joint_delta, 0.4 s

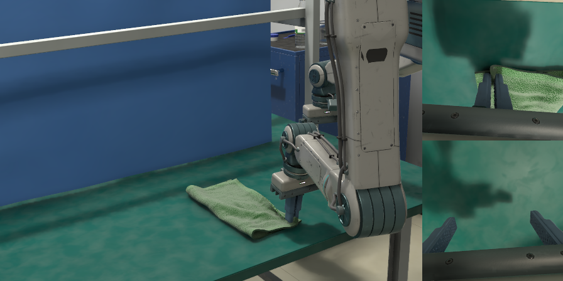R joints 52 -24 18 -15 -73 23, 691 64 90, 0 0 -100, 0 100 0, 110. L joints -11 -1 105 -4 -84 18, 407 249 27, 16 5 -99, -30 95 0, 5. Torso joints 887. Camera -845 648 671, 93 -16 -32, -18 -98 -4

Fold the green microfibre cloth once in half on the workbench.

L501491498491506500521
